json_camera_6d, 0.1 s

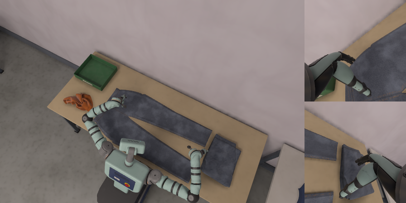R 387 417 1724, -2 44 90, 92 -34 19, 81, tips 13 -10 103, 18 89 104, 3 90 105. L -258 5 1972, 4 46 89, -25 87 -43, 81, tips 13 10 103, 18 -89 104, 3 -90 105. Base. Camera 2741, 2 -44 -90
{"right": {"position": [0.387, 0.417, 1.724], "rotation": [-0.394, -0.831, 0.393, 0.919, -0.344, 0.192], "gripper": 0.081, "thumb": [0.013, -0.010, 0.103], "index": [0.018, 0.089, 0.104], "middle": [0.003, 0.090, 0.105]}, "left": {"position": [-0.258, 0.005, 1.972], "rotation": [0.968, 0.202, -0.151, -0.248, 0.867, -0.432], "gripper": 0.081, "thumb": [0.013, 0.010, 0.103], "index": [0.018, -0.089, 0.104], "middle": [0.003, -0.090, 0.105]}, "base": [0.000, 0.000, 0.000]}

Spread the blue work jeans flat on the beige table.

{"right": {"position": [0.433, 0.433, 1.714], "rotation": [-0.304, -0.858, 0.414, 0.953, -0.266, 0.147], "gripper": 0.081, "thumb": [0.013, -0.010, 0.103], "index": [0.018, 0.089, 0.104], "middle": [0.003, 0.090, 0.105]}, "left": {"position": [-0.260, -0.010, 1.985], "rotation": [0.977, 0.160, -0.140, -0.206, 0.876, -0.436], "gripper": 0.081, "thumb": [0.013, 0.010, 0.103], "index": [0.018, -0.089, 0.104], "middle": [0.003, -0.090, 0.105]}, "base": [0.000, 0.000, 0.000]}
